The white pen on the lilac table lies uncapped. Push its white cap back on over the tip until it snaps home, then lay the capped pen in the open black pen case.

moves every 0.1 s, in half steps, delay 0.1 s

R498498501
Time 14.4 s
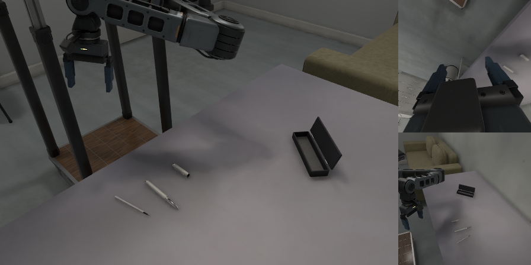C538 R423617452488599489599511492094e515587467

R506498494497496497500e510482505
R521502480490492491500e518452511
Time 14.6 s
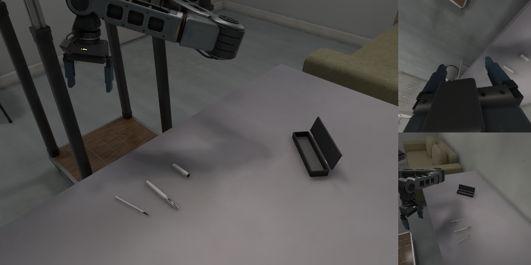C538 R423617451489599488599511493094e515586467

R542506458483484483500e525414517
R562510436477474476500e524414521
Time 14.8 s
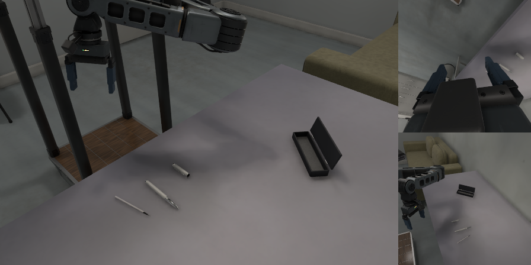C538 R427618447495598482600504498094e518577469

R577516422475468477500e523448524
R587522415474466481500e524486528
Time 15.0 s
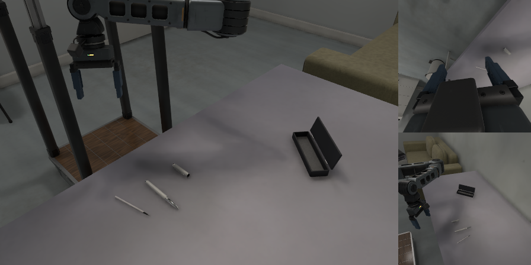C538 R436620439507596473599496510094e520571472

R589526410476466487500e528504531
R589528410476466491500
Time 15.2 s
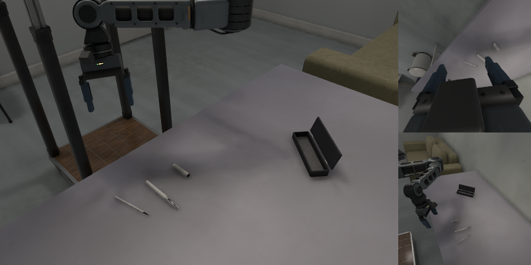C538 R445623429515593467597492523094e523571475

R589530410477466493500
R588530412477466495500
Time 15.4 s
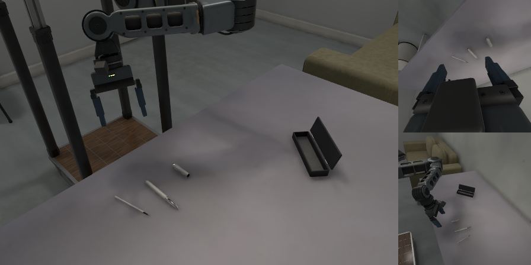C538 R455626419522590461593492535094e525573478

R583532416478470497500
R575530423478474499500
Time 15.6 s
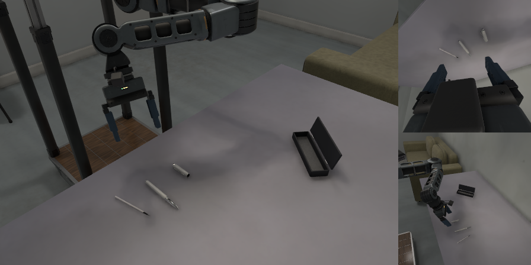C538 R464630410528586457589494546094e526576480

R561526437481478500500
R544518455485484501500
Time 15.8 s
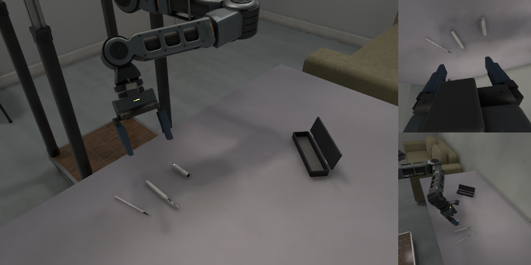C538 R472633403531583454584498554094e527580481

R523508475492492501500
hold
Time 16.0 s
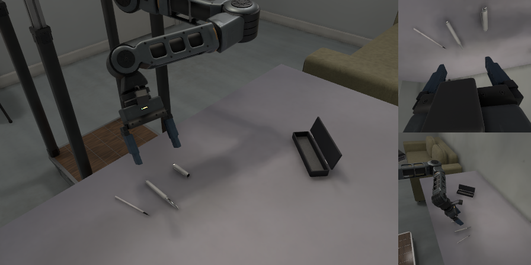C538 R475635400533582453582500557094e527581481

R500498500
hold
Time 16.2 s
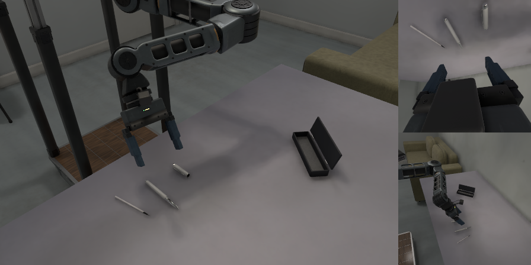C538 R475635400533582452582500557094e528582481

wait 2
R498496501
R496494501
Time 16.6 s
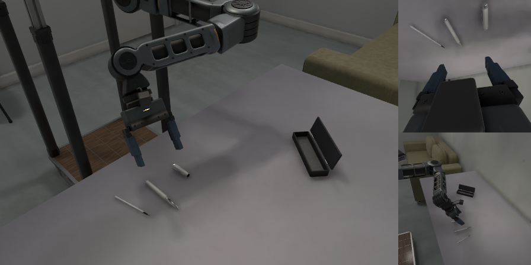C538 R475635400533582452582500557094e528582481

hold
R496494501
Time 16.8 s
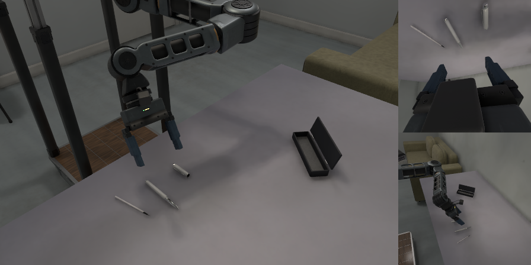C538 R474635400533582452582500557094e527581481

hold
hold
